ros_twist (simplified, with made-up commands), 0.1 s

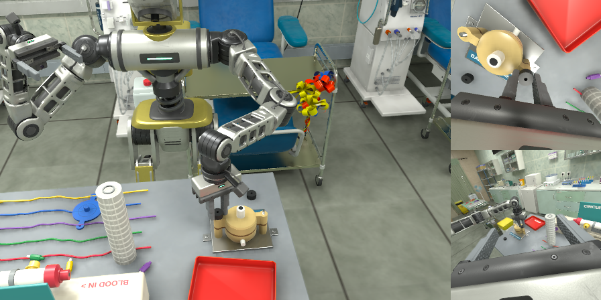R 327 -223 399, 65 75 -13, 75 -66 1, 110. L 549 160 96, 1 0 -100, 45 -89 0, 26. Camera 1296 166 867, -79 2 -61, 3 100 -2

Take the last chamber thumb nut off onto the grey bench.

right_twist: {linear: {x: 0.000, y: 0.000, z: 0.000}, angular: {x: 0.00, y: 0.00, z: 0.00}}
right_gripper: {position: 0.110}
left_twist: {linear: {x: 0.000, y: 0.002, z: -0.004}, angular: {x: 0.00, y: 0.08, z: 2.07}}
left_gripper: {position: 0.000}
